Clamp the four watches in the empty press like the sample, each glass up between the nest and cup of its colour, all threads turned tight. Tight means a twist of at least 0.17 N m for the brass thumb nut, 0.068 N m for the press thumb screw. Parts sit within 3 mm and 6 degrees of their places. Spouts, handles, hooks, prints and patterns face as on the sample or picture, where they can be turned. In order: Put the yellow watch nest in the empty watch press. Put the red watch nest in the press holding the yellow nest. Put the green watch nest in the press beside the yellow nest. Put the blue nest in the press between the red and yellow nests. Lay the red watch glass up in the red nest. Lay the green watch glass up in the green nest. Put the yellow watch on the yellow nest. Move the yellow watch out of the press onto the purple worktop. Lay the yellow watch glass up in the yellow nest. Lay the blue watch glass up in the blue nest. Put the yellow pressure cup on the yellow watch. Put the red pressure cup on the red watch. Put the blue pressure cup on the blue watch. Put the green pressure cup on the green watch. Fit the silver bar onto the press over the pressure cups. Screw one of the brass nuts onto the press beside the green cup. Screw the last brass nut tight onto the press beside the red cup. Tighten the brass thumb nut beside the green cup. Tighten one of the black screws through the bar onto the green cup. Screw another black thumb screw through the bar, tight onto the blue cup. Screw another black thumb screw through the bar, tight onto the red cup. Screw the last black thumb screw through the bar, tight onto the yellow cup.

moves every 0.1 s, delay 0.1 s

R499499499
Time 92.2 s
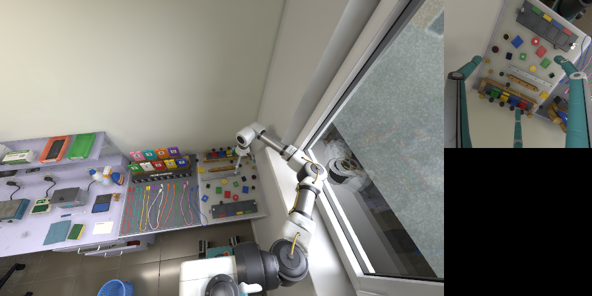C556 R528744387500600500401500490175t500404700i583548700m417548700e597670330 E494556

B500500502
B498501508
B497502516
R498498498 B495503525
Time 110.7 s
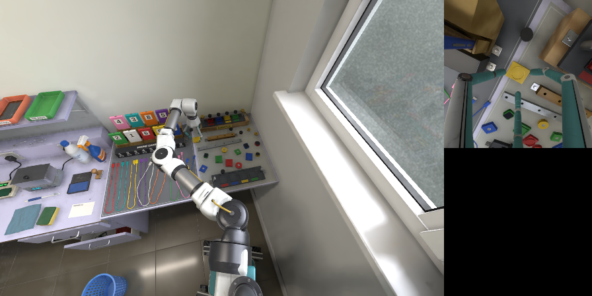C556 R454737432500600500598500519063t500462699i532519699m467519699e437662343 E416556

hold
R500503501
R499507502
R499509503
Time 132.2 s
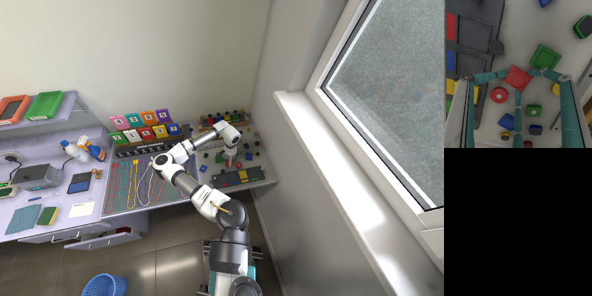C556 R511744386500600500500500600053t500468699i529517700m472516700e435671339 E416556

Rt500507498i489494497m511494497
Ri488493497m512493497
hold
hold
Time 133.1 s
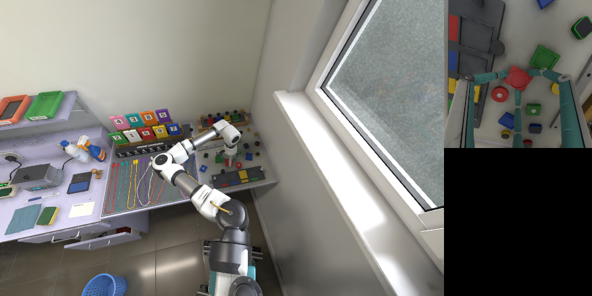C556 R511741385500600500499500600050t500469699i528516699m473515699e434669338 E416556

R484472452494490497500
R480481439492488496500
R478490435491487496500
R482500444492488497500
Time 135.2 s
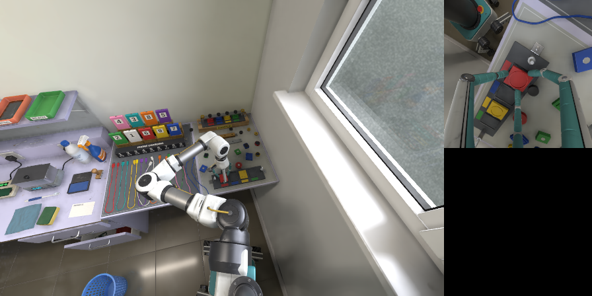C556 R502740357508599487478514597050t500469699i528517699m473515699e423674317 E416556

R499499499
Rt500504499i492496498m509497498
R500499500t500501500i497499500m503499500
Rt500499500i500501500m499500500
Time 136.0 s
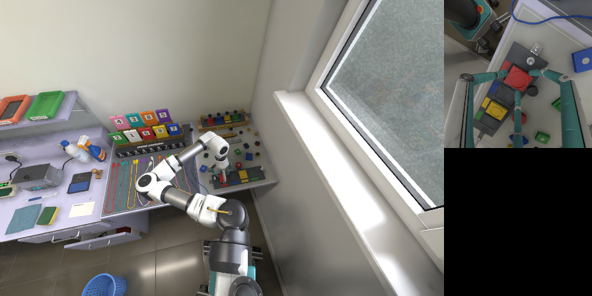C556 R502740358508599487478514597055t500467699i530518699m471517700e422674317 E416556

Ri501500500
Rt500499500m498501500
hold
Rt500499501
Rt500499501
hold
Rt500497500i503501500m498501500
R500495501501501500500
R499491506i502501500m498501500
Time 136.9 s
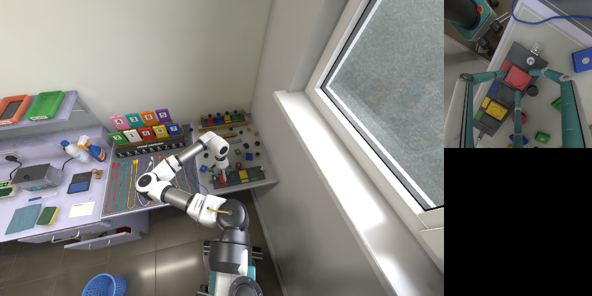C556 R502740358508599487478514597061t500463700i532518699m468518700e422674317 E416556

R497487519503503501500
R494486534504505502500
R491488551506506503500
R488492563507507504500
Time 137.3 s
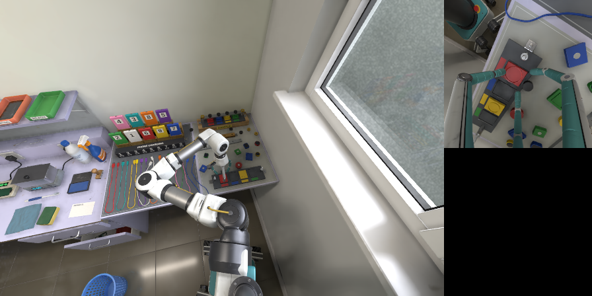C556 R500737364506599490482511598063t500462700i533519699m467519700e424670321 E416556

R488496568508507504500
R488498565508508504500
R490500552507506503500
R493502537505505503500
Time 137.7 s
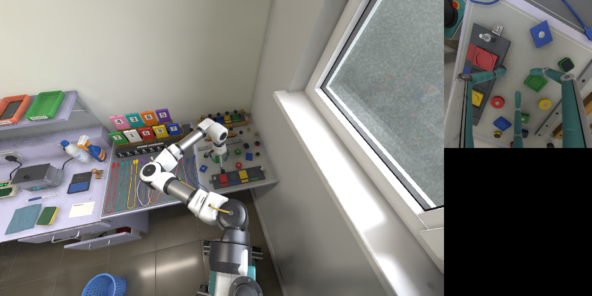C556 R496736385502600496489504599063t500462700i533519699m467519700e428667329 E416556

R496504521
R499504510502502501500
hold
hold
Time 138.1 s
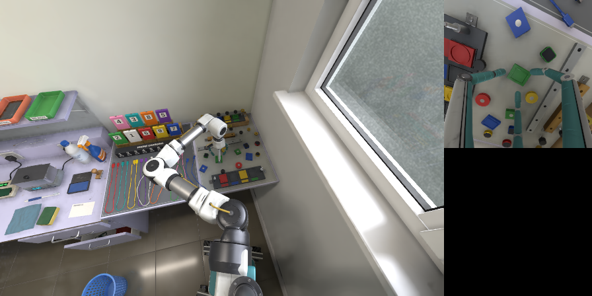C556 R494737393500600499493501600063t500462700i533519699m467519700e429667331 E416556

hold
hold
R501505499
R501510499
R501515499
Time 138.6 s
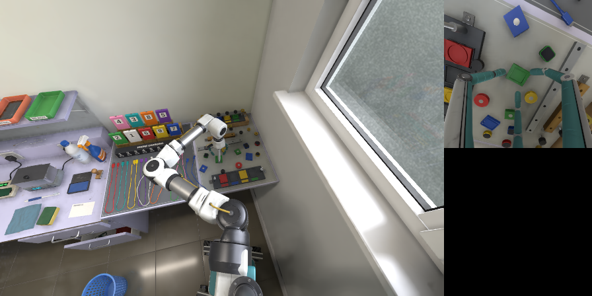C556 R494738393500600500493500600063t500462700i533519699m467519700e429668331 E416556

R500516499
R500514499
R501511499
hold
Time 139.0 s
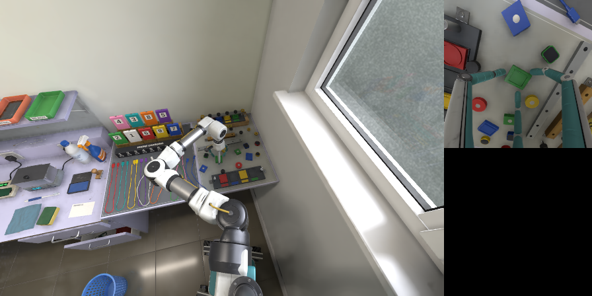C556 R494743393500600500493500600063t500462700i533519699m467519700e429670331 E416556

hold
hold
Rt500503500i498499500m503499500
Rt500505500i496498500m505498500
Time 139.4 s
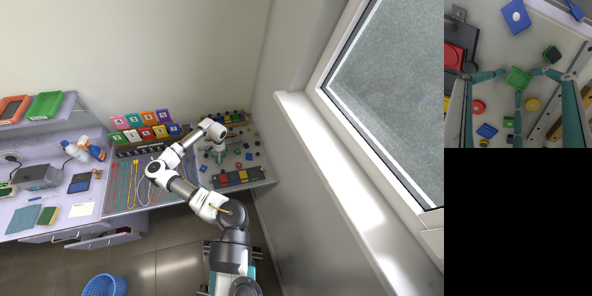C556 R494744393500600500493500600063t500462700i533519699m467519700e429671331 E416556

Rt500505500
Rt500505500i496498500m504497500
Rt500505500i496498500m504497500
Rt500505500i496498500m504497500
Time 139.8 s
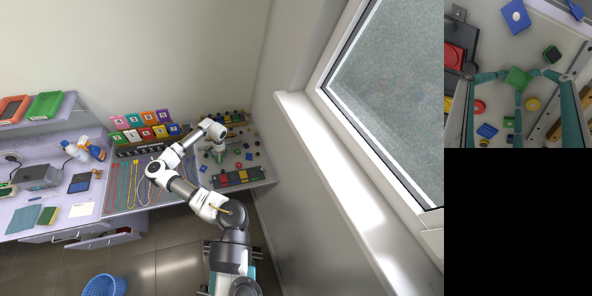C556 R494744393500600500493500600052t500468700i529517700m471517700e429671331 E416556

R500499499t500503499i496498499m505497499
Rt500507498i491494498m510494497
Rt500508498i489493497m512493497
Rm511494497
hold
Ri490495498
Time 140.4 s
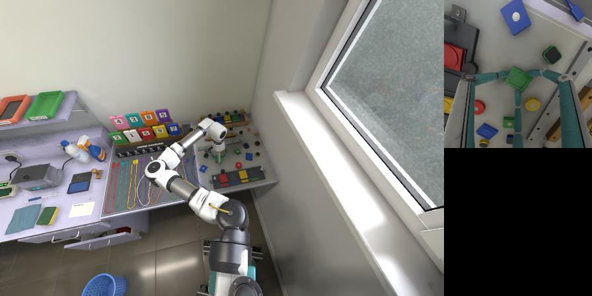C556 R494745393500600500493500600050t500470699i528516699m473516699e429671331 E416556

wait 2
R504495498500499500500
R509491495
R521482490499498499500
R534475483498497499500
R548475476497496498500
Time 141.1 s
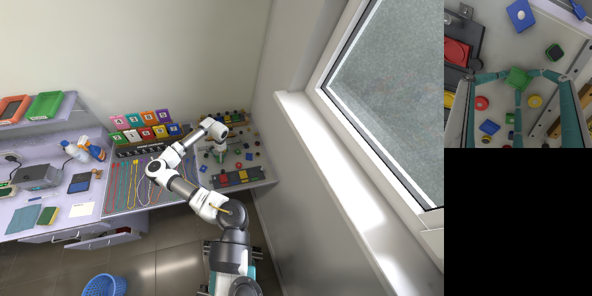C556 R499741391501600499491501600050t500470699i528516699m473516699e430670333 E416556

R559480471496496498500
R566487468495496498500
R569493467495496498500
R570497466494496498500
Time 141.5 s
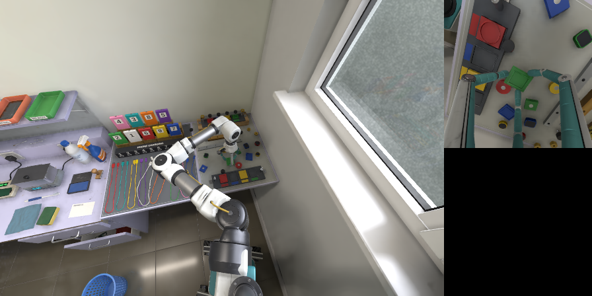C556 R518736382503600495487505599050t500470699i528516699m473516699e438671343 E416556

R570498466495495497500i489495498m511496498
R567499467495495497500
R563499469495496497500
R550501475496496498500
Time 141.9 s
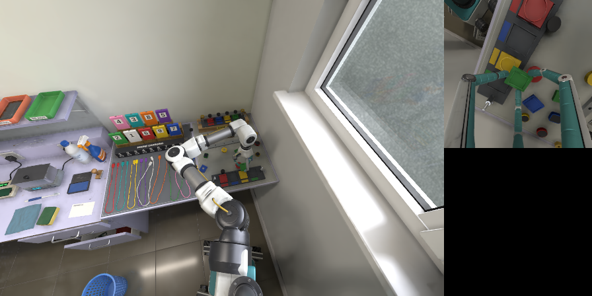C556 R539736372506599490482511598050t500470699i528516699m473517699e450673354 E416556

R537502481
R522504488498498499500
R511504493
hold
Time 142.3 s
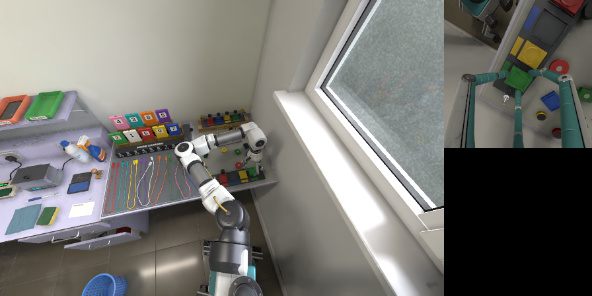C556 R548737367507599487479514597050t500470699i528516699m473517699e456674358 E416556

hold
hold
Rt500506498i488495497m510494497
hold
hold
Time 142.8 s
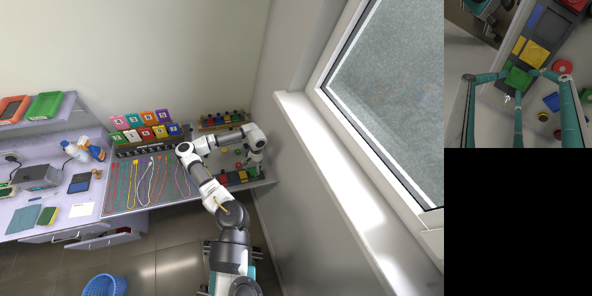C556 R548737367507599487479514597050t500470699i528516699m473516699e456675358 E416556

hold
R501502499
R501504500
R501505500
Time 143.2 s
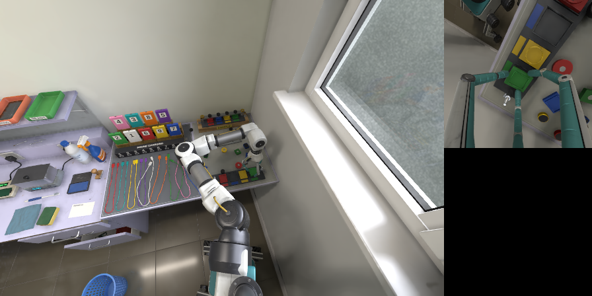C556 R548738367507599487479514597050t500470698i527517699m473516699e456675358 E416556

R501505500t500506499m512495497
hold
R500502499
hold
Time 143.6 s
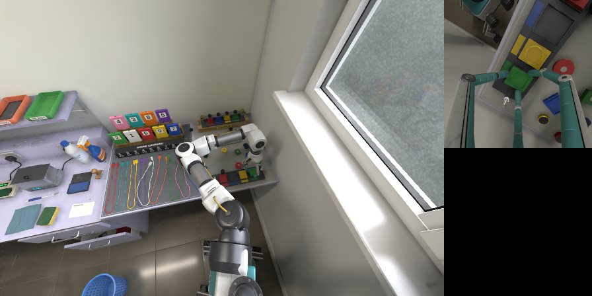C556 R548740367507599487479514597050t500470699i528516699m473516699e456675358 E416556

R499500499
hold
Rt500504499i492497498m509497498
R500499500t500502500i498499500m503499500
Rt500499500i501500500m500501500
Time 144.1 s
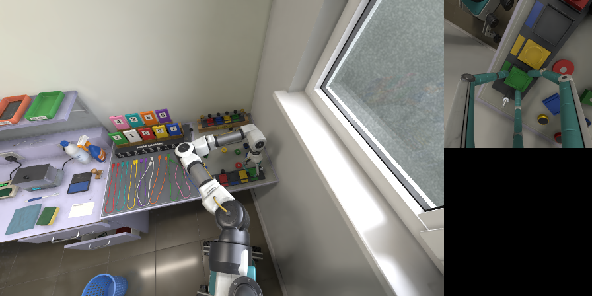C556 R548740367507599487480514597050t500470699i527516699m472516699e456675358 E416556

Rt500499500i501501500m499501500
Rt500498500i502501500m499501500
Rt500498500i502501500m498501500
Rt500498500
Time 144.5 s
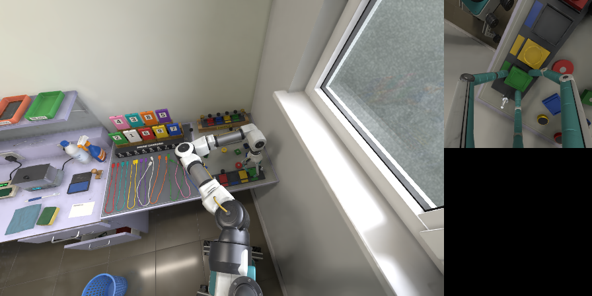C556 R548740367507599487479514597055t500468699i530517699m470517699e456675358 E416556

Rt500498500
Rt500498500
hold
Rt500498501
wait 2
R500494500501506500500t500498500i503501501m498501500
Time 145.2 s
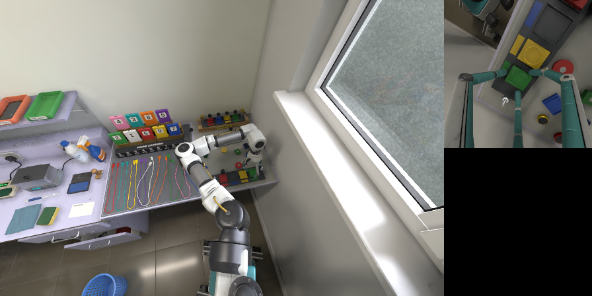C556 R548740367507599487479514597059t500464700i531518699m469518699e456675358 E416556

R500487501502514499500
R500475506504532497500m498501500
R500466510505549495500
R500467516506563494500
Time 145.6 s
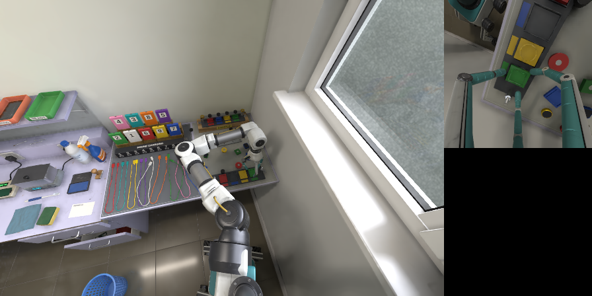C556 R548734369507599488506511599063t500462700i533519700m467519699e456673359 E416556

R500475519507570494500
R500485522507573495500
R499493523507574495500
R499497524507574496500
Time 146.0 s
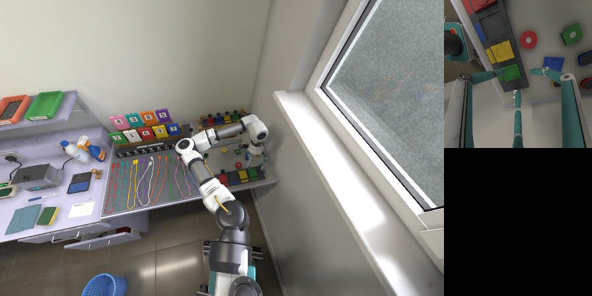C556 R547728376505599491573503568063t500462700i533519700m467519699e458669361 E416556

R500498524507575496500e506497504
R499498524506575496500
R499498524506575497500
R499499523506575498500
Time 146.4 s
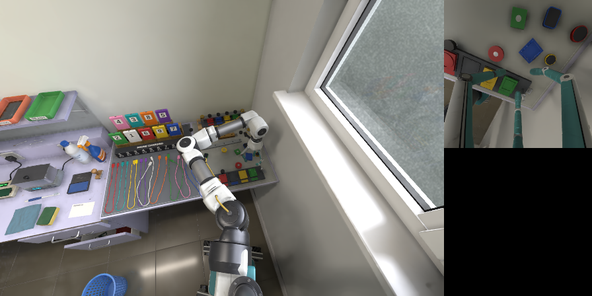C556 R546728384503600494600496494063t500462700i533519700m467519699e459668362 E416556

R499499523506575498500
R499499523505575499500
R499499523505575500500
R499501522504575500500
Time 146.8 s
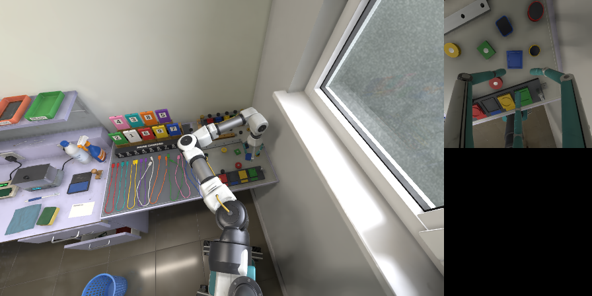C556 R546728392501600497565497424063t500462700i533519700m467519699e461665363 E416556

R499505520504572501500
R500514515503561501500
R500523510502547501500
R500525505501529500500
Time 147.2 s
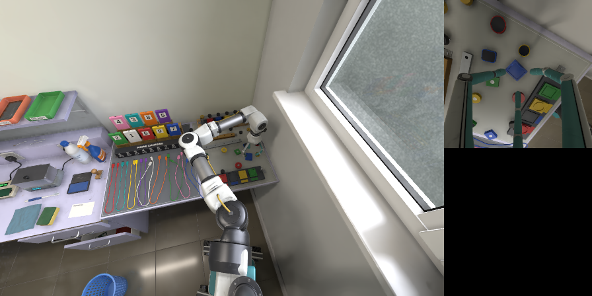C556 R545732398500600500501500400063t500462700i533519700m467519699e462663364 E416556

R501521502
R501513499500506500500
hold
R501501498
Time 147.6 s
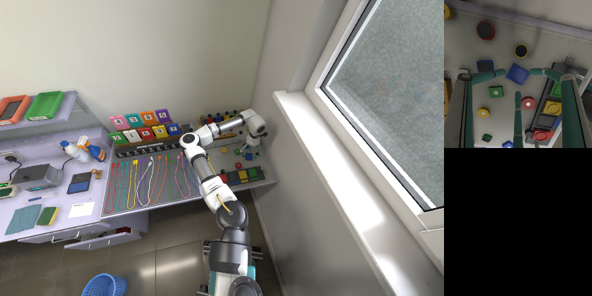C556 R545738398500600500488500401063t500462700i533519700m467519699e462664364 E416556

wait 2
R500504499
R500509499
R500514499
R500516499
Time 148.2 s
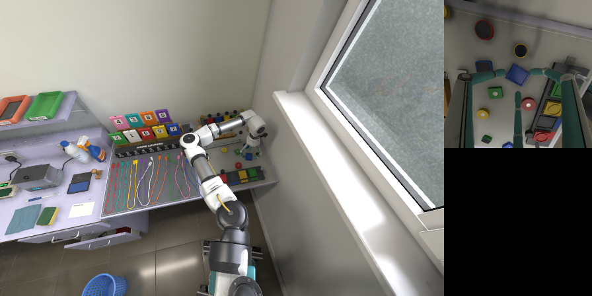C556 R545739398500600500488500401063t500462700i533519700m467519699e462664364 E416556

R501514499
R501510499
R501506499
hold
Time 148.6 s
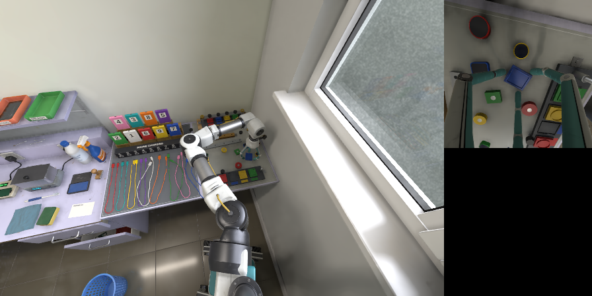C556 R545744398500600500488500401063t500462700i533519700m467519699e462665364 E416556

hold
Rt500503500i497499500m502499500
Rt500505500i495498500m504498500
Rt500505500
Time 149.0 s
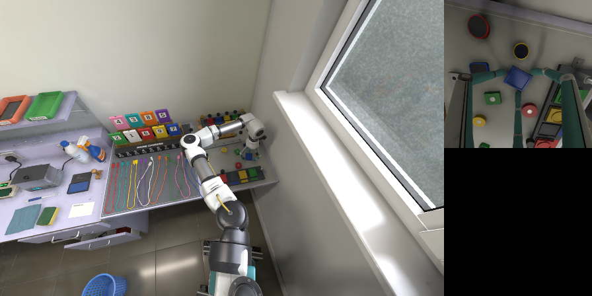C556 R545745398500600500488500401059t500465700i531518700m469518699e462666364 E416556

Rt500505500i495497500m504497500
Rt500505500i495497500m504497500
Rt500501500m504497500
Rt500503499i495497499m504498499
Rt500507498i490494497m509495498
Rt500510497i488493496m511494497
Rt500509498i489494497
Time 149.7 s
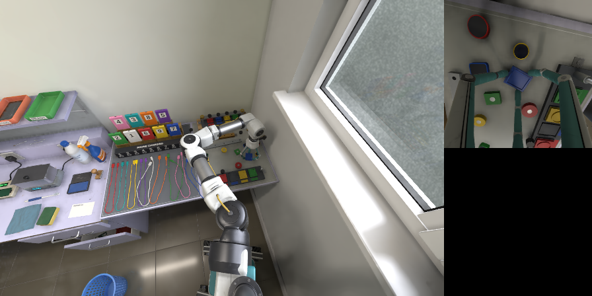C556 R545745398500600500488500401051t500469699i528516700m472516699e462666364 E416556

hold
Rt500507499
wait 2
R499497496501499500500
R496494492501498500500
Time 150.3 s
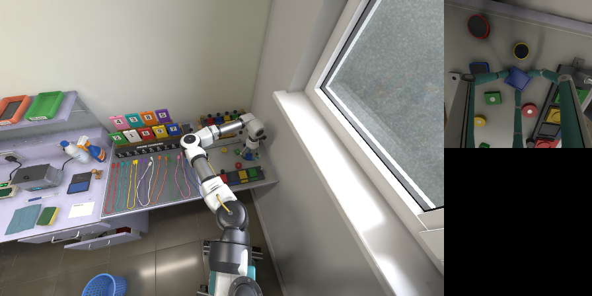C556 R545745398500600500488500401050t500469699i527516699m472516699e462666364 E416556

R488488481502495500500
R479482469503491501500
R469477455504488502500
R462475445505487503500e460495472
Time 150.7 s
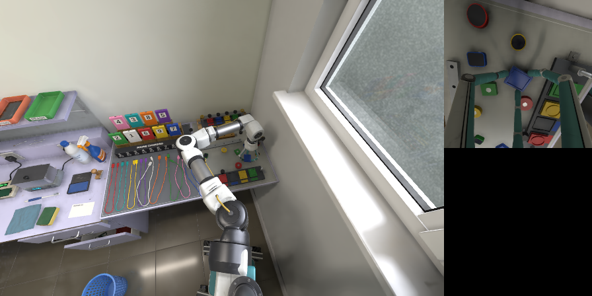C556 R539740390499600503496503400050t500469699i527516699m472516699e455664359 E416556

R458476439506487503500e457495467
R456479437506487503500e458496464
R457485439506487503500
R461492444505487502500
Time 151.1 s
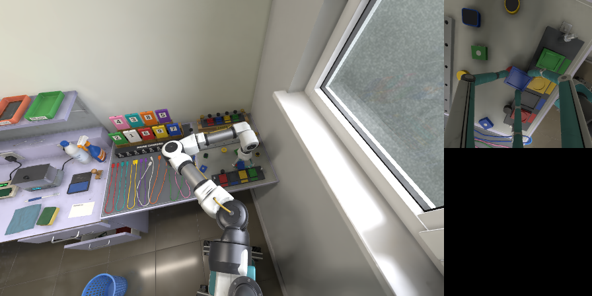C556 R526734372495599510510510401050t500469699i527516699m472516699e442663348 E416556

R470501456504488501500
R479509468502491501500
R488512481501494501500
R495511491m511495497
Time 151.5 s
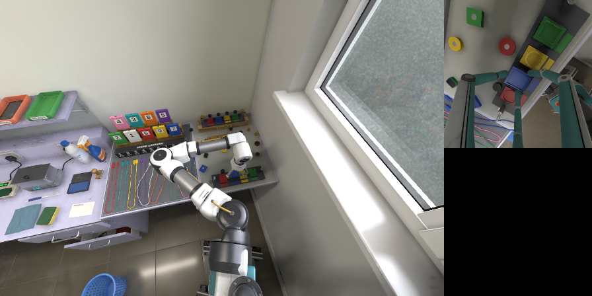C556 R518735361493599513520514403050t500469699i527516699m472516699e434663340 E416556

R499507496
hold
hold
hold
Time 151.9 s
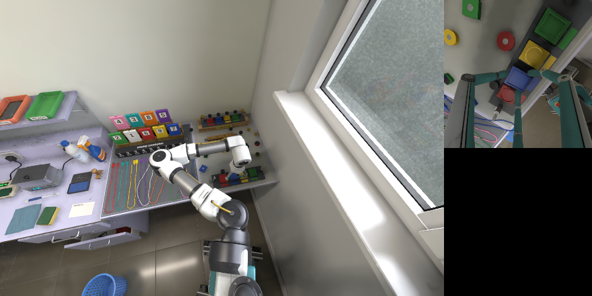C556 R517737361493599513521514403050t500469699i527516699m473516699e434663340 E416556

hold
R501502499
R500505499
R500506499
R500505499
R501503498
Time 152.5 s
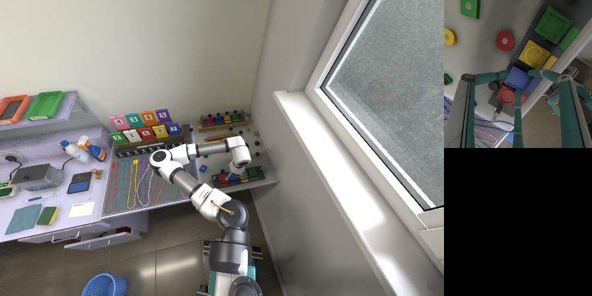C556 R517739361493599513521514403050t500469699i527516699m473516699e434664340 E416556

R502502498
hold
R502500498
hold
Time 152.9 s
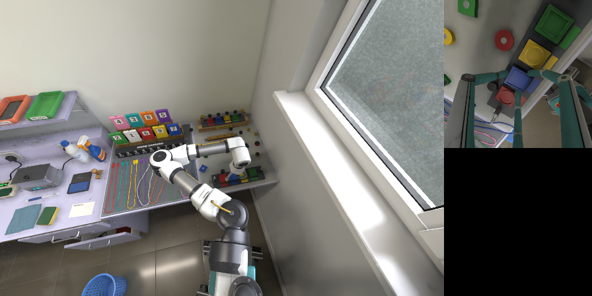C556 R517740360493599513521514403050t500469699i527515699m472516699e434664340 E416556

R502500498t500506499i492497499m509496498
Rt500502500i497499500m503499500
Rt500499500i501500500m500501500
Rt500499500i501501500m499501500
Rt500498499i502501500m499501499
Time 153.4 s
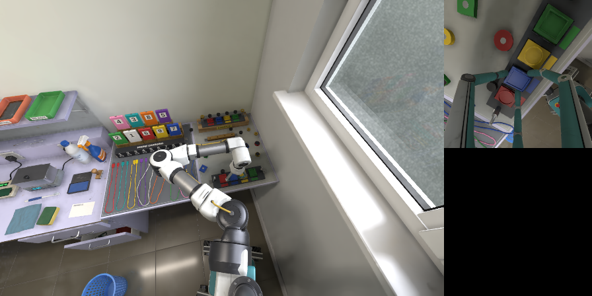C556 R517740360493599513521514403052t500468699i528515699m471516700e434664340 E416556

Rt500499500m499501500
Rt500499500i501501500
hold
Rt500499500
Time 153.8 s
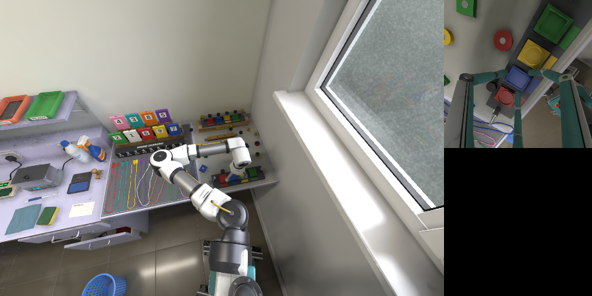C556 R517740360493599513521514403056t500466699i529517699m469517699e434664340 E416556

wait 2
R503494502500497500500t500504500i497498500m504498500
R506490507500492499500i495497499m505497499
R515486519500482497500t500501500i499499500m501499500
R524485533500472495500t500501500i499499500m502499500e521512522
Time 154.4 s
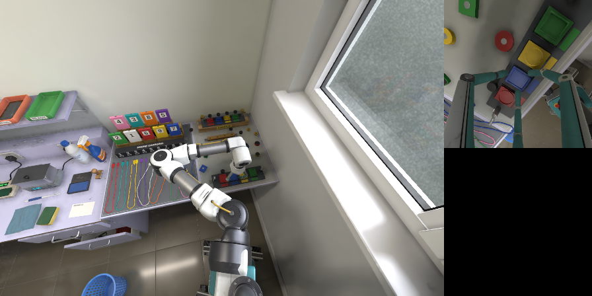C556 R518739361493599512526514404050t500469699i526515699m471516699e436664342 E416556

R535488548500465493500t500505499i495497499m511496498e531517530
R543492560500461492500t500509498i490495498m523492496
R551496569500459492500i491495498
R556500575500457491500
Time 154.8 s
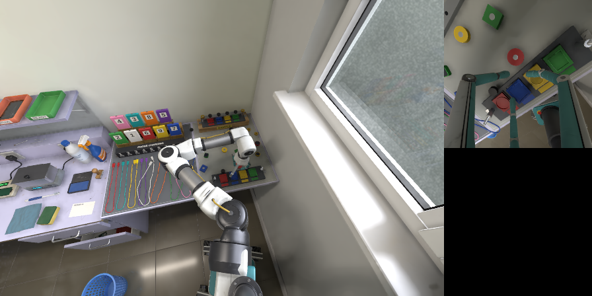C556 R527735376493599508558510419066t500475698i520512697m430513698e447668354 E416556

R559504578501456491500t500499500i499500500
R560510581503456490500t500500501i500500501
R551514578504456491500t500501500i499500500m530500498
R546500570502456492500t500493502i509505502m495504502
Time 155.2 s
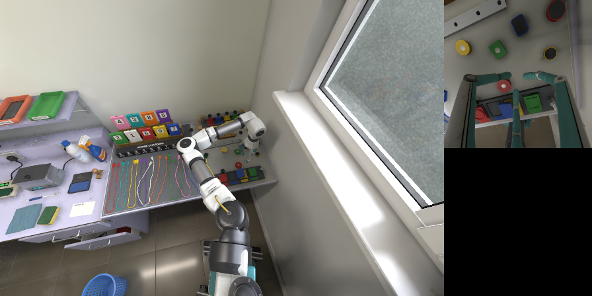C556 R543736398496600502588504453031t500476698i517510697m481510697e464670365 E416556

R546496565501457493500i509505502
R544496560500458495500
R535498549500463496500
R526501536499469497500
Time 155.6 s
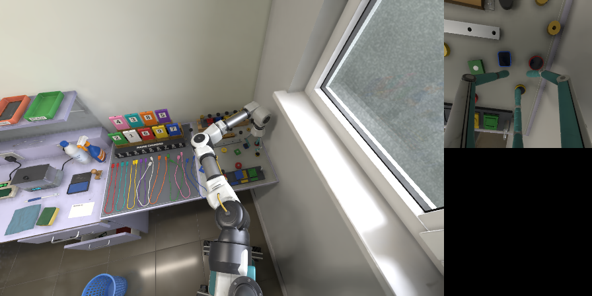C556 R557736418502600501600498497048t500469700i526515699m474515699e481669371 E416556

R515503521500479498500
R508504510
R503503503
hold
